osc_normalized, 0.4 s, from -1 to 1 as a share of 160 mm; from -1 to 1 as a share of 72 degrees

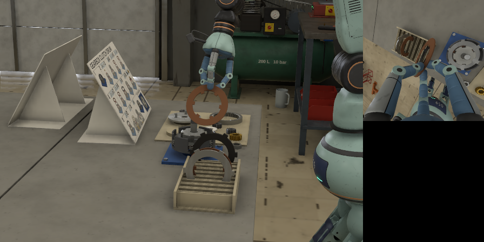R 408 92 244, 22 39 -89, -28 -85 -44, 7, tips 0 -7 146, 12 7 148, -12 7 147. Base. Camera 548 1740 644, -3 -96 -29, -100 3 1

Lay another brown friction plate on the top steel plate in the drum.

[0.012, -0.389, -0.169, 0.259, -0.119, -0.095, 1.00, 0.000, 0.000, 0.000, 0.000, 0.000, 0.000, 0.000, 0.000, 0.000, 0.000, 0.000, 0.000]
